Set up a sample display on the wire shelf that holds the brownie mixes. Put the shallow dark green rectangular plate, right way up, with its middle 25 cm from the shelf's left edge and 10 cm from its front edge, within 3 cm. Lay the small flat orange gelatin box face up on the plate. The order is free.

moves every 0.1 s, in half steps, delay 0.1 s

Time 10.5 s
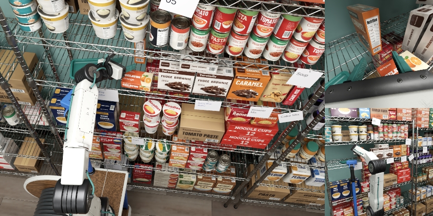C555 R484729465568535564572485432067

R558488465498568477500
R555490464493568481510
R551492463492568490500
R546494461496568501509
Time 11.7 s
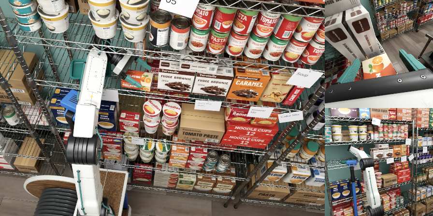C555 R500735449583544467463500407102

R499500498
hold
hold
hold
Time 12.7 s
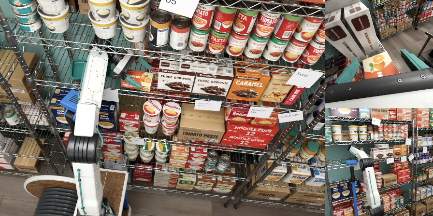C555 R501736450582547468464500407110

R500526506503498509500
R500524500503500508500
R502520499
R500514500
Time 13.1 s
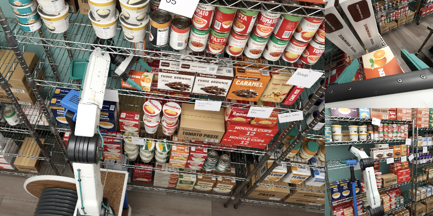C555 R501741451579553470465500406110

hold
hold
R499498498500500500460
R499500498500500500460
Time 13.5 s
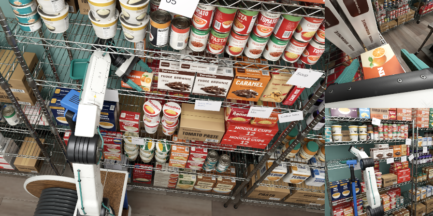C555 R501742451579553470465500406110

R500500500500500500460
hold
R500500500500500500465
hold
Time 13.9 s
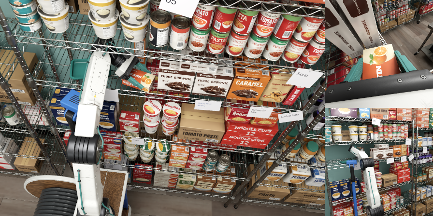C555 R501742451579554470465500406078

R500500500
R498494501
R494488500
R492484501
R494486500
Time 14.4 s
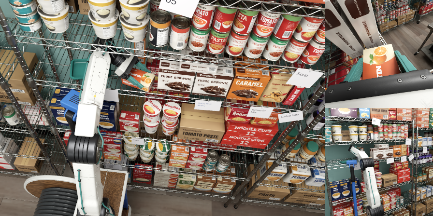C555 R500741452579553471465500406078

R496490499
hold
hold
hold
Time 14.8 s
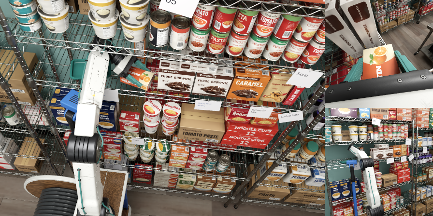C555 R499739452579553470465500406078

R492490507499492498500
R479480518498482494500
R457472528499470490500
R436468535498462488500
R418472537499464490500
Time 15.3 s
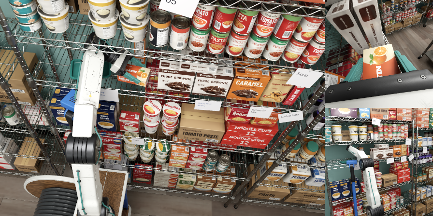C555 R492735456586549484481500402078

R409484538499468492500
R406492535501476496500
R404498529500482500500
R402506530499486504500
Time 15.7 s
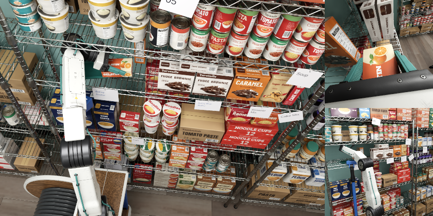C555 R472731464590544503503500400078

R404512527499488509500
R411518525498492511500
R423520516498494513500
R447520512500496511500
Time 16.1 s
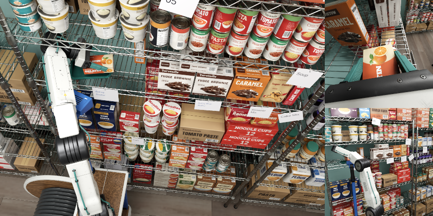C555 R452734469586550510512500401078

R470520506500498506500
R489522504
R497522499
R500520500
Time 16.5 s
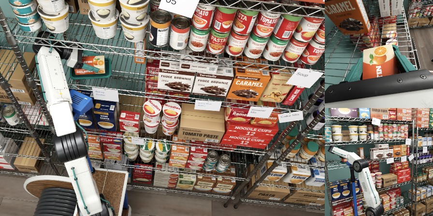C555 R446739471584553511513500401078

R500512500499500503522
R500506500
R499502498500500500500
hold
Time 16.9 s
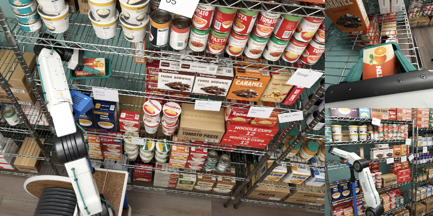C555 R446741471584554511513500401100

R500500500
hold
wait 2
R500490500501500496500
R498478501501500491500
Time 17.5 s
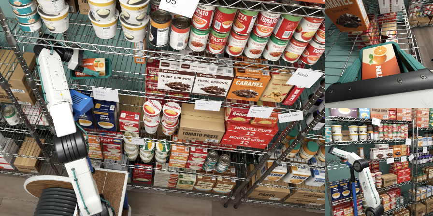C555 R446741471584553511513500401100

R497470497502498489500
R499470492503492484500
R496478476505476485500
R487490462505460490500
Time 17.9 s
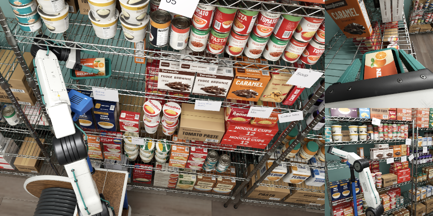C555 R445735469588544520522501402100

R474492443504446494500
R461496437501436497500
R452494428500432500500
R445496428498432501500
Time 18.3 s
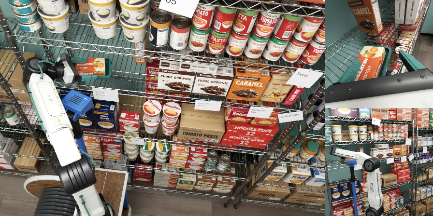C555 R438734455571540558563501422100

R445496428498434501500
R449498433496440501500
R461500448496454501500
R473502465499470503500
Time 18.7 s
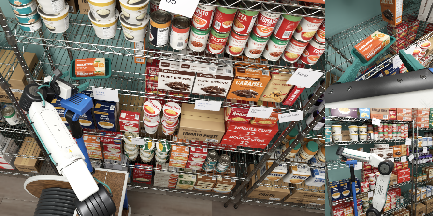C555 R427733441541541582590499456100

R486502484501486502500
R496500495500496500500
hold
hold
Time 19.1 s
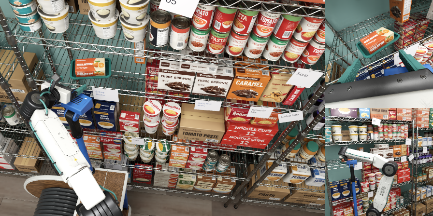C555 R425734439535541584592500462100

hold
hold
hold
hold
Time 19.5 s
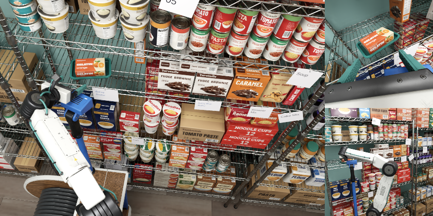C555 R425734439535541584592500461100

hold
hold
hold
hold
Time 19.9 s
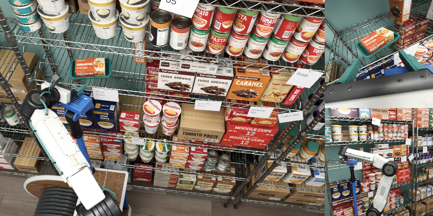C555 R425734439535541584592500461100

done
